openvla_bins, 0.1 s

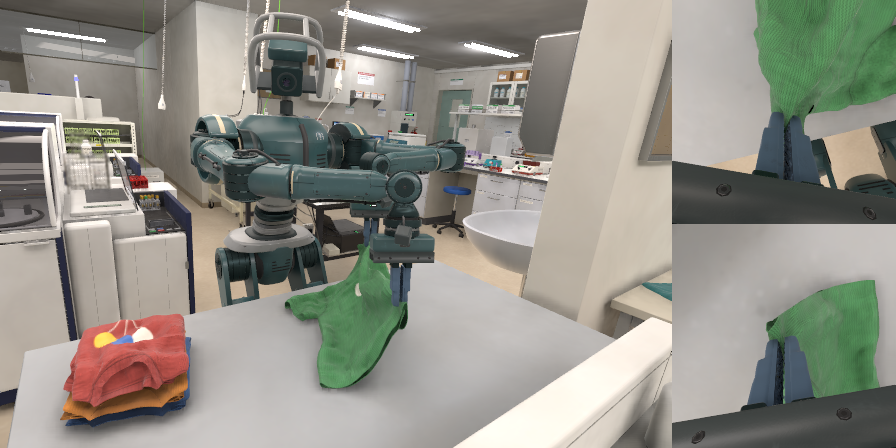R 119 140 700, -2 99 12, -100 -1 -8, 4. L 90 48 1016, -4 96 27, -100 -2 -7, 3. Base. Camera 1292, 6 -96 -27

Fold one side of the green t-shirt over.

126 120 122 128 134 128 15 133 120 123 128 135 126 1 128 128 128
